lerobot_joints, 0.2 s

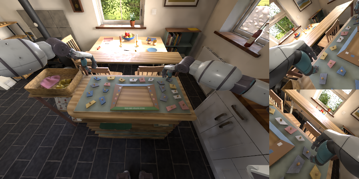R joints 76 57 -75 98 53 -50 34, 768 -287 113, 6 0 -100, 96 26 5, 26, tips 22 34 153, 33 81 154, 9 80 154. L joints 98 66 -91 98 82 -46 10, 747 351 229, 4 -3 -100, -90 43 -5, 26, tips 21 -34 153, 33 -80 155, 9 -80 154. Torso joints 547. Base. Head 0 49. Camera 135 0 663, 66 0 -75, 0 -100 0
{"right_j1.pos": 75.8, "right_j2.pos": 56.6, "right_j3.pos": -75.3, "right_j4.pos": 97.5, "right_j5.pos": 53.2, "right_j6.pos": -49.6, "right_j7.pos": 33.7, "right_grip.pos": 22, "right_thumb_x.pos": 21.6, "right_thumb_y.pos": 33.8, "right_thumb_z.pos": 152.8, "right_index_x.pos": 33.2, "right_index_y.pos": 80.5, "right_index_z.pos": 154.1, "right_middle_x.pos": 9.1, "right_middle_y.pos": 80.3, "right_middle_z.pos": 154.2, "left_j1.pos": 97.7, "left_j2.pos": 65.7, "left_j3.pos": -91.1, "left_j4.pos": 98.0, "left_j5.pos": 82.0, "left_j6.pos": -45.5, "left_j7.pos": 9.7, "left_grip.pos": 22, "left_thumb_x.pos": 21.2, "left_thumb_y.pos": -34.0, "left_thumb_z.pos": 153.3, "left_index_x.pos": 33.2, "left_index_y.pos": -80.4, "left_index_z.pos": 154.6, "left_middle_x.pos": 8.8, "left_middle_y.pos": -80.2, "left_middle_z.pos": 154.3, "t1.pos": 546.5, "forward.pos": 0.0, "left.pos": 0.0, "turn_left.pos": 0.0, "pan.pos": 0.1, "tilt.pos": 48.7}

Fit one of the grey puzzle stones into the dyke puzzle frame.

{"right_j1.pos": 75.8, "right_j2.pos": 55.9, "right_j3.pos": -75.4, "right_j4.pos": 96.2, "right_j5.pos": 53.7, "right_j6.pos": -48.8, "right_j7.pos": 32.4, "right_grip.pos": 12, "right_thumb_x.pos": 22.2, "right_thumb_y.pos": 39.0, "right_thumb_z.pos": 151.7, "right_index_x.pos": 33.2, "right_index_y.pos": 78.7, "right_index_z.pos": 153.6, "right_middle_x.pos": 8.6, "right_middle_y.pos": 78.0, "right_middle_z.pos": 153.2, "left_j1.pos": 94.4, "left_j2.pos": 65.9, "left_j3.pos": -91.9, "left_j4.pos": 95.2, "left_j5.pos": 85.5, "left_j6.pos": -40.9, "left_j7.pos": 1.3, "left_grip.pos": 21, "left_thumb_x.pos": 21.3, "left_thumb_y.pos": -35.0, "left_thumb_z.pos": 153.0, "left_index_x.pos": 33.3, "left_index_y.pos": -79.9, "left_index_z.pos": 154.3, "left_middle_x.pos": 8.8, "left_middle_y.pos": -81.7, "left_middle_z.pos": 154.1, "t1.pos": 544.9, "forward.pos": 0.0, "left.pos": 0.0, "turn_left.pos": 0.0, "pan.pos": 0.1, "tilt.pos": 48.6}
